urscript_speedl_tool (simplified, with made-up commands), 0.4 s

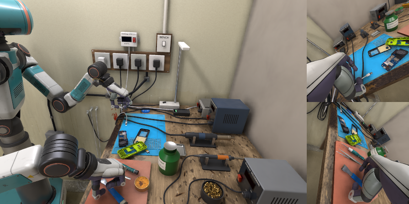R -111 463 339, 12 99 -12, 69 1 72, 19, tips 17 21 105, 17 74 105, 6 36 86, -8 31 78, -18 32 69. L -148 401 738, 1 99 -11, -100 1 -5, 7, tips 17 -29 104, 18 -66 105, 7 -36 87, -9 -31 78, -18 -32 70. Camera 482, 2 43 90, 100 -4 0

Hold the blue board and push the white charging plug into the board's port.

right: speedl(in_tool([0.001, 0.002, -0.003, 0.00, 0.00, -0.01]), a=5)
right: rq_move(205)
right: set_thumb([0.000, 0.000, 0.000])
right: set_index([0.000, 0.000, 0.000])
right: set_middle([0.000, 0.000, 0.000])
right: set_ring([0.000, 0.000, 0.000])
right: set_little([0.000, 0.000, 0.000])
left: speedl(in_tool([-0.001, 0.002, -0.001, 0.00, 0.00, 0.00]), a=5)
left: rq_move(237)
left: set_thumb([0.000, 0.000, 0.000])
left: set_index([0.000, 0.000, 0.000])
left: set_middle([0.000, 0.000, 0.000])
left: set_ring([0.000, 0.000, 0.000])
left: set_little([0.000, 0.000, 0.000])
